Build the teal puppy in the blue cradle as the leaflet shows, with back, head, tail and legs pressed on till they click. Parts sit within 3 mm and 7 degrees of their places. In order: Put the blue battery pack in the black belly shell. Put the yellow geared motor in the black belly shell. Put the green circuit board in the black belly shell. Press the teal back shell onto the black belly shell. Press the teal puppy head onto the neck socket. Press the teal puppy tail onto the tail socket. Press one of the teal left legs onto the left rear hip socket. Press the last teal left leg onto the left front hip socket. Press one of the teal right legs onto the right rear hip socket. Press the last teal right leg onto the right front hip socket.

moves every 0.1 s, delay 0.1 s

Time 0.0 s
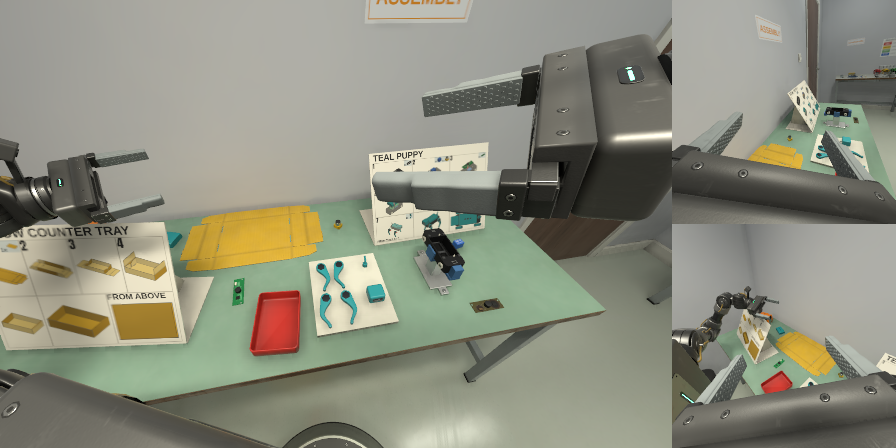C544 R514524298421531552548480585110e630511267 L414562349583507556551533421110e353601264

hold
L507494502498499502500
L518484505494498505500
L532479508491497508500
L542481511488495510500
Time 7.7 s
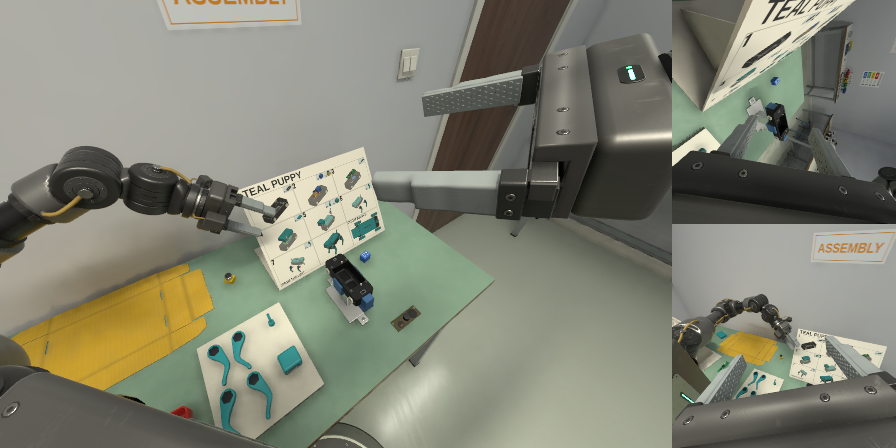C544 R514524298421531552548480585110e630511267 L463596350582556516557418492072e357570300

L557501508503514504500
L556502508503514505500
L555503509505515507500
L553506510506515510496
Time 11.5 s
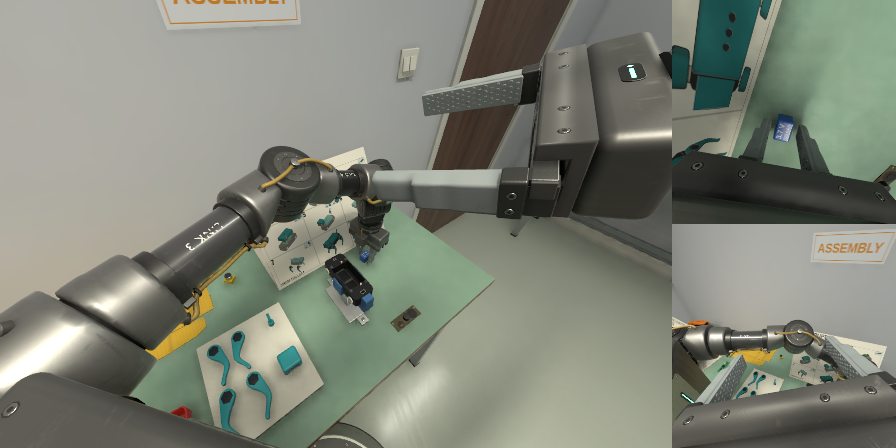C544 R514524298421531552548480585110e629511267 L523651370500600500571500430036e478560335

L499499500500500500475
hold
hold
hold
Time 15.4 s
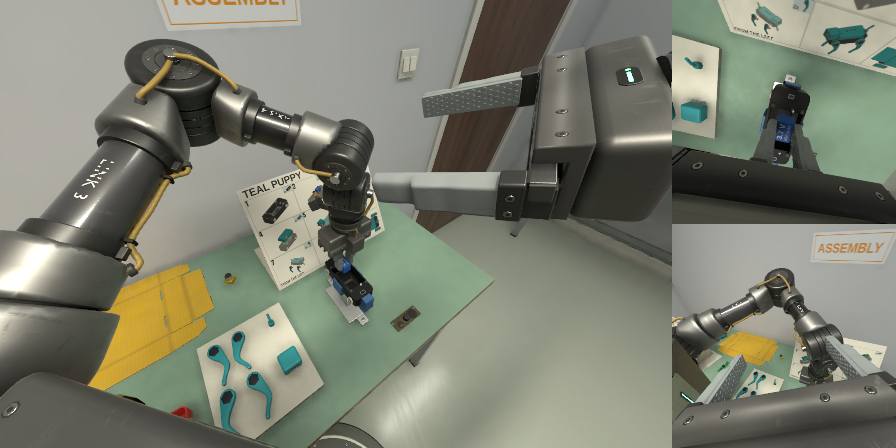C544 R514524298421531552548480585110e630511267 L505619338500600499581500558021e448526339

hold
L500507499501501500500
L501515499501503500500
L501519499
L500516500
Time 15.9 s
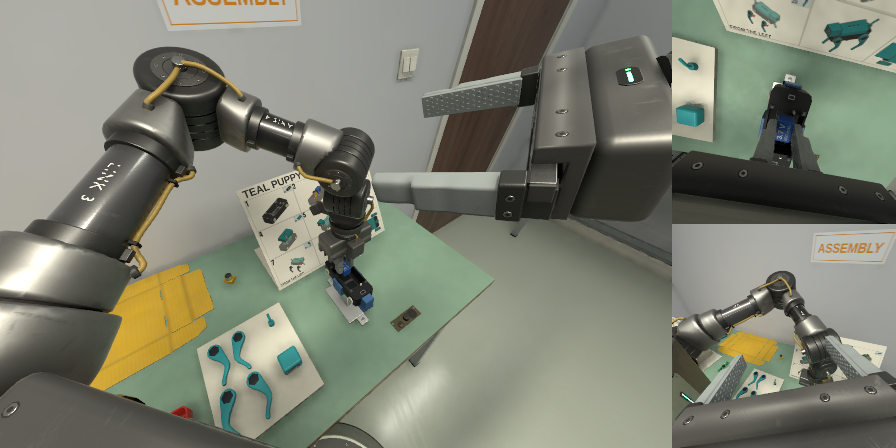C544 R514524298421531552548480585110e630511268 L505623338500600500583500556021e449528339

L500512500
L500509499
L500508499
L500507500
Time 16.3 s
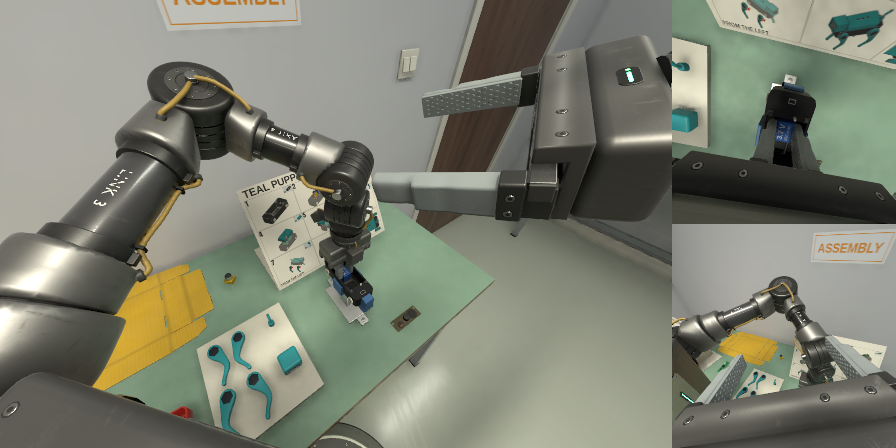C544 R514524298421531552548480585110e630511267 L505628338500600500583500556021e450532340

hold
L500502500
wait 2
L500500500500500500515
L500500500500500500505
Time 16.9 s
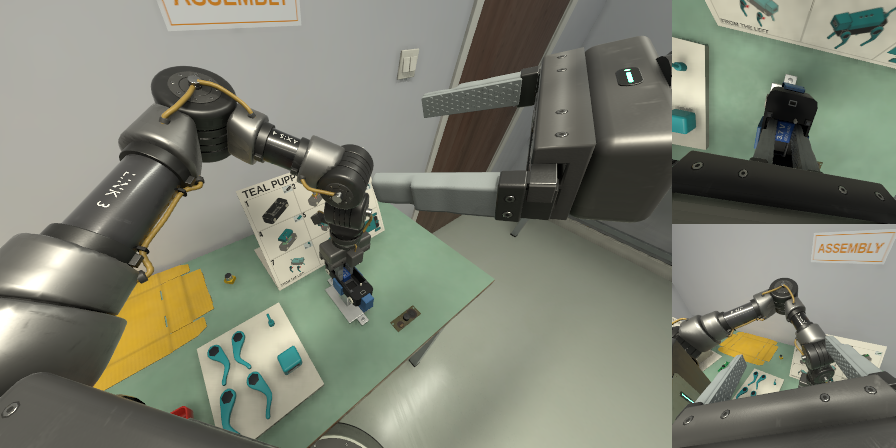C544 R514524298421531552548480585110e630511268 L505629338500600500583500556021e450533341

L500499500
hold
hold
hold
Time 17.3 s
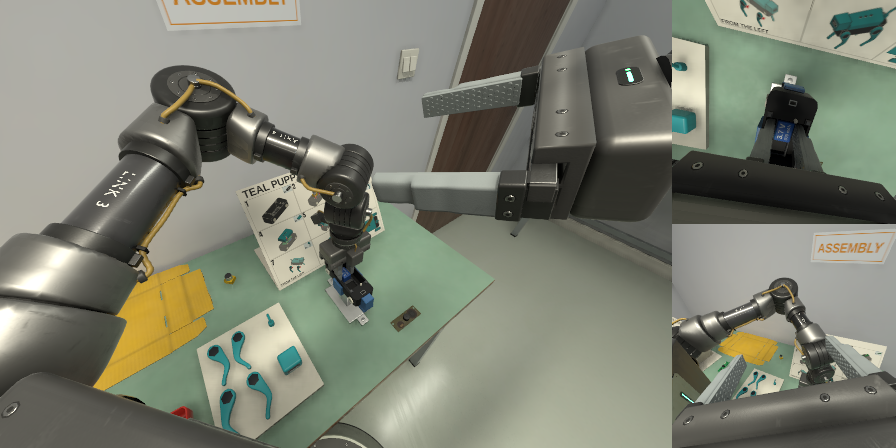C544 R514524298421531552548480585110e630511268 L505629338500600500583500556026e450533341

L500500500
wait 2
L500487500
L499474500500500500503
L491465501500498500500
L480465502500495500506e477473493
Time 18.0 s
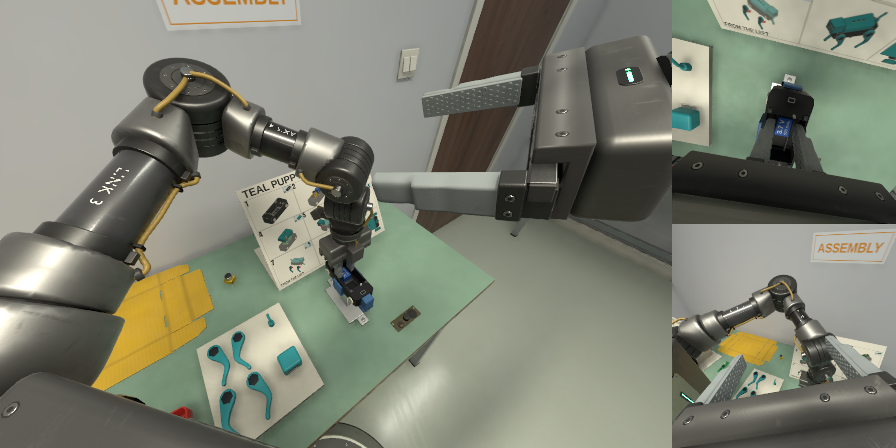C544 R514524298421531552548480585110e630511267 L505622338500600500583500556026e447527339

L468467505500491500500
L458472506500489500500
L451482507499487500500
L447491508499487500503e449494492
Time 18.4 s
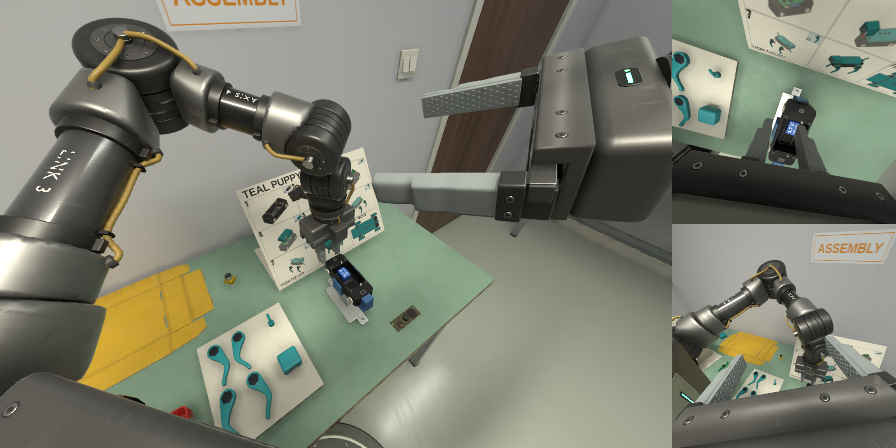C544 R514524298421531552548480585110e629511268 L493611340500600501576499565032e436520337

L445498509500486501500e452490488
L446499508500486501500e453492486
L447499507500486500500e452498485
L446500508500486500500
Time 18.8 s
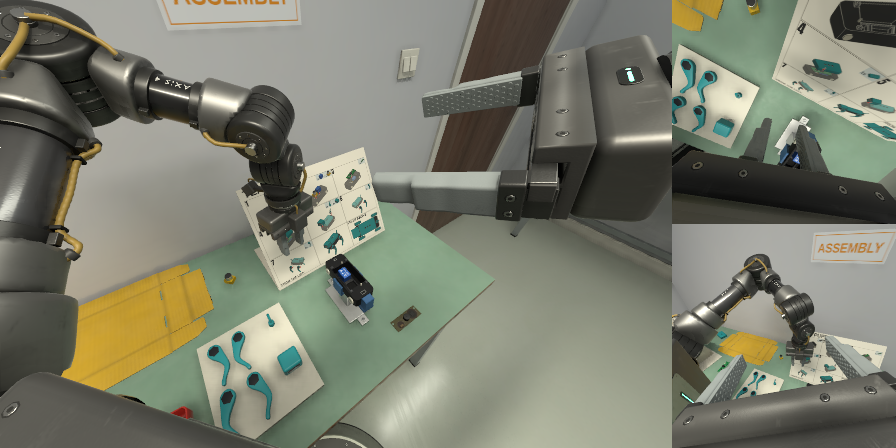C544 R514524298421531552548480585110e630511267 L472608343500600500562500578035e415517333

L445500509500486500500
L445501509500486501504
L447505508500486501500
L449512507500487500506e463515483
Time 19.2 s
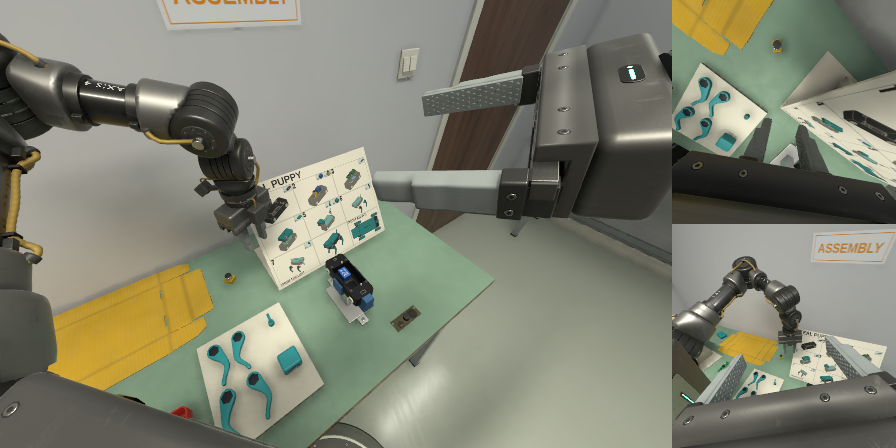C544 R514524298421531552548480585110e630511267 L450608347500600500546500589035e395520327

L454524506500488500500e468519486
L461534506500490500500
L468542505500491501500
L474545505500493501503
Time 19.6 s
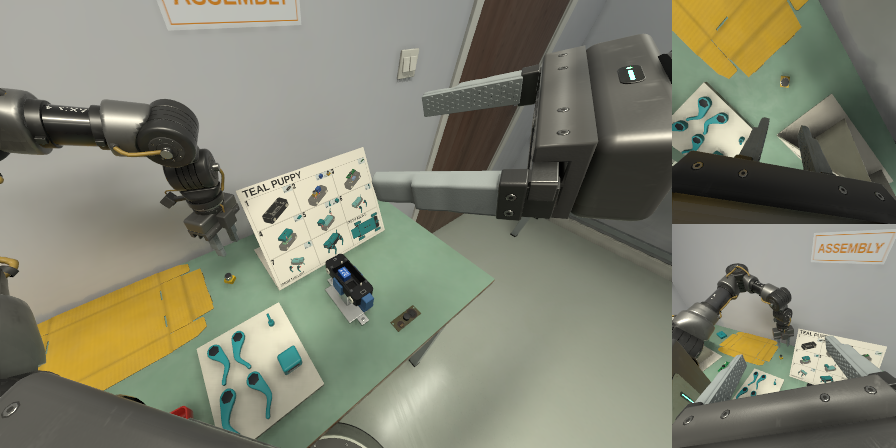C544 R514524298421531552548480585110e630511268 L431617350501600500530500596041e381528321

L480545503501495500500
L485540502501496500500
L491527501
L497513501e498513501
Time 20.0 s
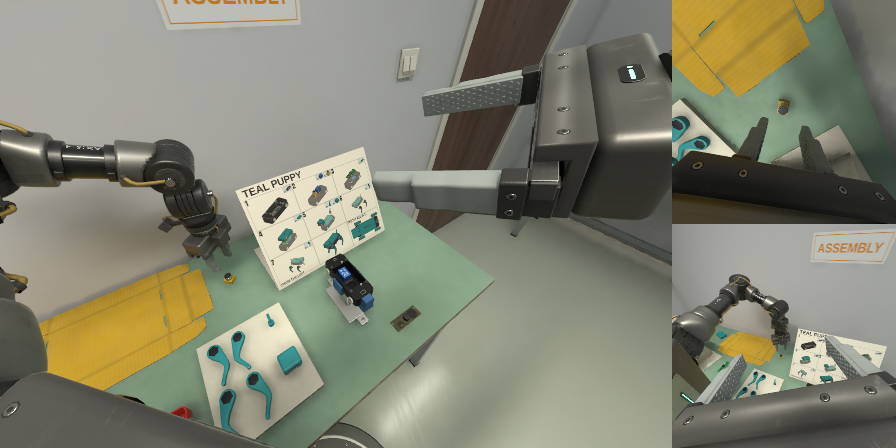C544 R514524298421531552548480585110e630511267 L422635351500600500522500598044e376539321

L500504500
hold
L500500500
hold
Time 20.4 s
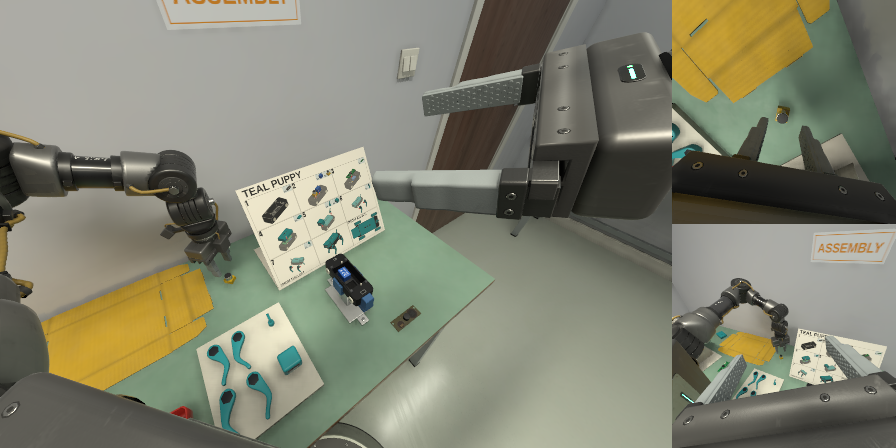C544 R514524298421531552548480585110e630511267 L421639352500600500521500598044e376543321

hold
hold
L501508499500499500494
L502516498500499500491
L501522498500499500500
